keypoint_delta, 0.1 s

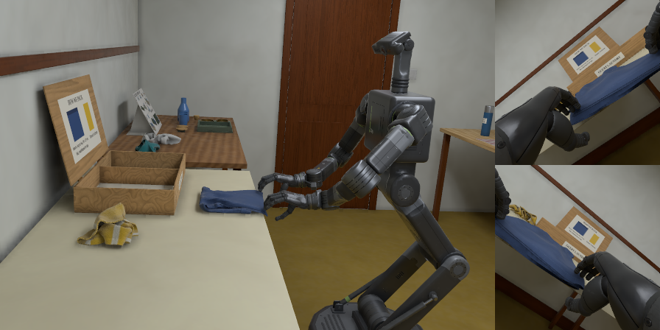R 113 626 2036, -69 71 -12, -70 -70 -12, 50, tips 15 14 124, 21 79 126, 4 79 125, -13 80 122, -28 82 109. L 128 626 1811, -70 71 3, 71 70 -3, 50, tips 15 -15 124, 21 -79 125, 4 -79 125, -13 -80 122, -28 -82 109. Base. Camera 1447, 1 24 97, 100 -5 0

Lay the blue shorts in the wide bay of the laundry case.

R494500499498497499504503500t500500500i500500500r500500500l500500500 L494500500497497499503503499t500500500i500500500m500500500r500500500l500500500 B500500500
